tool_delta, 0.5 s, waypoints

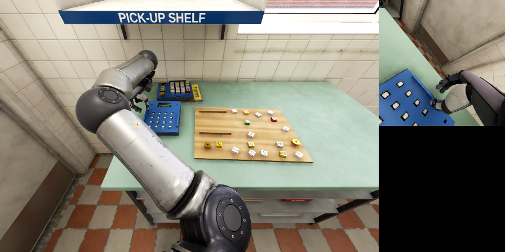R -196 390 500, 23 97 1, -97 23 -1, 22, tips 13 22 104, 19 56 105, 5 57 105, -8 34 55. Base. Head -67 45. Camera 462, 0 70 71, 100 0 0

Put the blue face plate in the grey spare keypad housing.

R501500523474501504501t500500500i500499500m500500500r500500500
